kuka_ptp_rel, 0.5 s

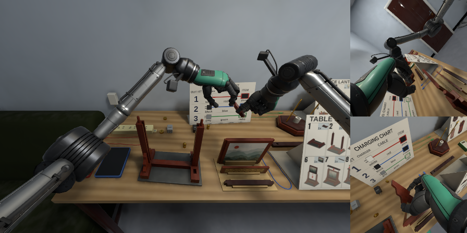R joints 59 52 -31 100 57 -97 96, 568 -279 1051, 16 56 -81, 53 -74 -41, 26, tips 15 17 124, 16 72 125, 7 45 62, -11 43 56, -22 42 51. L joints 74 3 -43 72 95 -73 -56, 508 -165 1122, 10 -48 -87, 29 85 -44, 33, tips 15 -23 124, 24 -70 125, 6 -71 125, -10 -40 66, -21 -39 60. Torso joints 265. Base. Head 0 30. Camera 136 -1 1334, 81 0 -59, 0 -100 0

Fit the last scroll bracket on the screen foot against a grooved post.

R: PTP_REL {A1 -23.31, A2 9.92, A3 16.63, A4 16.56, A5 8.98, A6 21.07, A7 3.73}
R: GRIP(11.2)
L: PTP_REL {A1 0.24, A2 -0.70, A3 -0.04, A4 -0.44, A5 -0.26, A6 0.51, A7 -0.37}
L: GRIP(33.1)
